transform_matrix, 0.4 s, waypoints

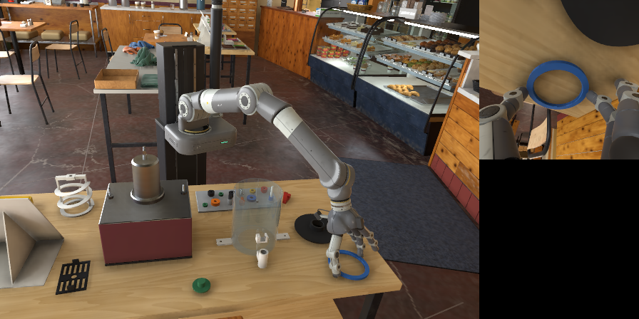R 886 152 25, 37 7 -93, -18 98 0, 111, tips 0 -71 176, 30 107 170, 0 63 178, -30 105 171. Base. Camera 1379 -602 787, -74 48 -47, 51 86 6
matrix: -0.912 -0.184 0.367 0.886 -0.169 0.983 0.073 0.152 -0.375 0.004 -0.927 0.025; gripper: 0.111; thumb: 0.000 -0.071 0.176; index: 0.030 0.107 0.170; middle: 0.000 0.063 0.178; ring: -0.030 0.105 0.171
base: 0.000 0.000 0.000

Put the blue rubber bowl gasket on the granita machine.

matrix: -0.913 -0.185 0.365 0.859 -0.171 0.983 0.069 0.145 -0.371 0.001 -0.928 0.065; gripper: 0.096; thumb: 0.000 -0.067 0.176; index: 0.030 0.105 0.171; middle: 0.000 0.057 0.178
